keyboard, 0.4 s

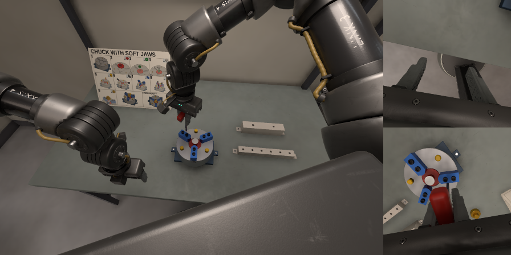R -26 472 356, -2 100 -1, -86 -1 50, 17. L -199 537 162, 0 100 0, 100 0 -9, 69. Base. Head -17 56. Camera 1510, 0 83 57, 100 0 0

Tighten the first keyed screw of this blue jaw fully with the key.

R> d2 f12 s7 q5 x17
